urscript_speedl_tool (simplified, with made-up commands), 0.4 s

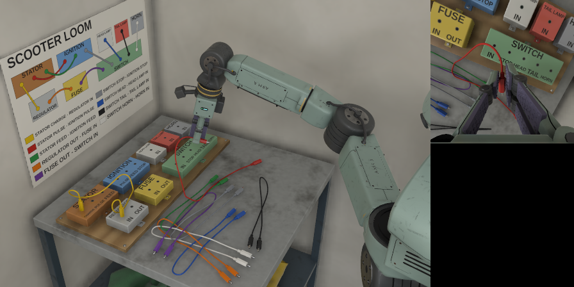R -57 762 1181, -23 97 8, 10 -6 99, 10. Base. Camera 892, -1 56 83, 100 1 0

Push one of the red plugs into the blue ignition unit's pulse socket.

speedl(in_tool([0.204, -0.067, -0.042, -0.16, 0.61, 0.33]), a=5)
rq_move(255)
set_base([0.000, 0.000, 0.000])
